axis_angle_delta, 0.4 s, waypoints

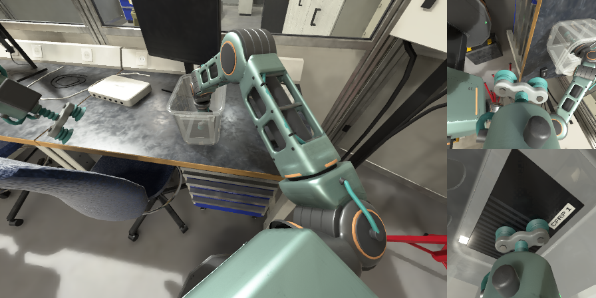R 653 -319 14, -1 0 -100, 17 -99 0, 40. L 474 50 332, -9 -51 -85, 60 -71 36, 40. Camera 113 -45 544, 53 -37 -76, -58 -82 0

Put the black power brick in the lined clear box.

right position: 0.0 0.0 14.0; rotation: -0.40 0.91 0.11 0.3
left position: 0.0 0.0 0.0
